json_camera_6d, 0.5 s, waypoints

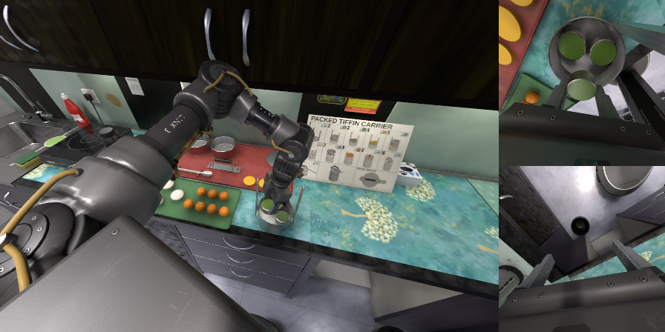R 606 315 154, 0 72 69, -84 -38 39, 110. L 72 142 662, -20 74 64, 27 67 -69, 50. Base. Head 33 44. Camera 662, 0 -72 -69
{"right": {"position": [0.606, 0.315, 0.154], "rotation": [-0.540, 0.585, -0.605, -0.842, -0.375, 0.388], "gripper": 0.110}, "left": {"position": [0.072, 0.142, 0.662], "rotation": [0.943, -0.030, 0.333, 0.266, 0.671, -0.693], "gripper": 0.050}, "base": [0.000, 0.000, 0.000], "head": [0.570, 0.768]}

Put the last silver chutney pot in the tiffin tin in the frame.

{"right": {"position": [0.605, 0.315, 0.154], "rotation": [-0.540, 0.585, -0.605, -0.842, -0.375, 0.389], "gripper": 0.110}, "left": {"position": [0.072, 0.159, 0.679], "rotation": [0.942, -0.030, 0.333, 0.266, 0.670, -0.693], "gripper": 0.043}, "base": [0.000, 0.000, 0.000], "head": [0.570, 0.768]}
